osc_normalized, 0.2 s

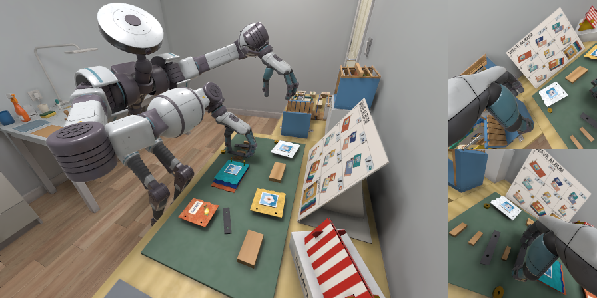R 646 47 53, 0 -3 -100, 99 16 0, 69, tips 21 13 153, 30 100 154, 6 104 154. L 701 277 230, 1 1 -100, -100 -4 -1, 77, tips 21 -9 153, 30 -106 154, 6 -106 155. Camera 1048 -542 506, -54 65 -53, 80 60 -7

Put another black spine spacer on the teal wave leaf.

[-0.001, -0.001, 0.079, 0.000, 0.000, 0.000, 0.10, 0.000, 0.000, 0.000, 0.000, 0.000, 0.000, 0.000, 0.000, 0.000, 0.000, 0.000, 0.000, 0.000, 0.000, 0.000, -0.29, 0.000, 0.000, 0.000, 0.000, 0.000, 0.000, 0.000, 0.000, 0.000]
